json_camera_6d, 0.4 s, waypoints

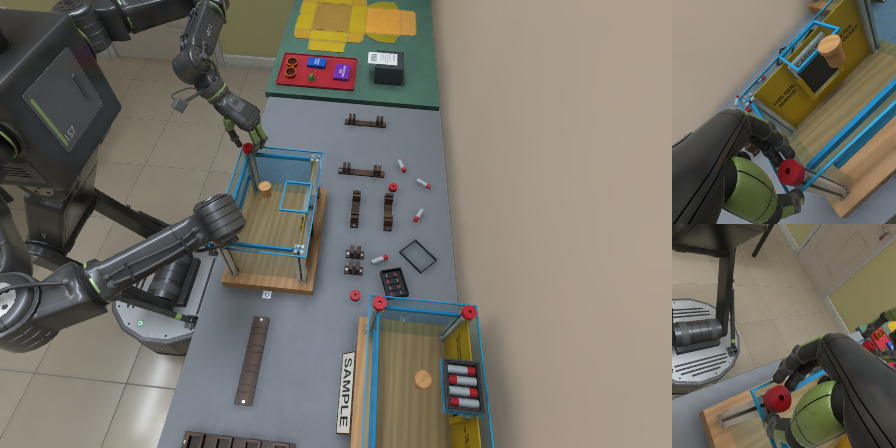R -259 27 788, -2 54 84, -53 -72 45, 31, tips 15 24 124, 24 70 125, 6 70 125, -10 40 66, -21 39 59. L -234 -206 942, -4 55 84, -95 -28 14, 31, tips 14 -24 124, 24 -70 125, 6 -70 125, -10 -40 66, -21 -39 60. Base. Camera 892, 3 -55 -83
{"right": {"position": [-0.259, 0.027, 0.788], "rotation": [-0.846, 0.436, -0.305, -0.532, -0.718, 0.449], "gripper": 0.031, "thumb": [0.015, 0.024, 0.124], "index": [0.024, 0.070, 0.125], "middle": [0.006, 0.070, 0.125], "ring": [-0.010, 0.040, 0.066], "little": [-0.021, 0.039, 0.059]}, "left": {"position": [-0.234, -0.206, 0.942], "rotation": [-0.307, 0.789, -0.532, -0.951, -0.276, 0.139], "gripper": 0.031, "thumb": [0.014, -0.024, 0.124], "index": [0.024, -0.070, 0.125], "middle": [0.006, -0.070, 0.125], "ring": [-0.010, -0.040, 0.066], "little": [-0.021, -0.039, 0.060]}, "base": [0.000, 0.000, 0.000]}

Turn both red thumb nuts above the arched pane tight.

{"right": {"position": [-0.258, 0.026, 0.789], "rotation": [-0.229, 0.814, -0.535, -0.973, -0.209, 0.098], "gripper": 0.032, "thumb": [0.014, 0.023, 0.124], "index": [0.024, 0.071, 0.125], "middle": [0.006, 0.071, 0.125], "ring": [-0.010, 0.040, 0.066], "little": [-0.022, 0.039, 0.059]}, "left": {"position": [-0.233, -0.205, 0.942], "rotation": [0.458, 0.749, -0.479, -0.888, 0.366, -0.278], "gripper": 0.030, "thumb": [0.015, -0.024, 0.124], "index": [0.023, -0.069, 0.125], "middle": [0.006, -0.070, 0.125], "ring": [-0.010, -0.040, 0.066], "little": [-0.021, -0.039, 0.060]}, "base": [0.000, 0.000, 0.000]}
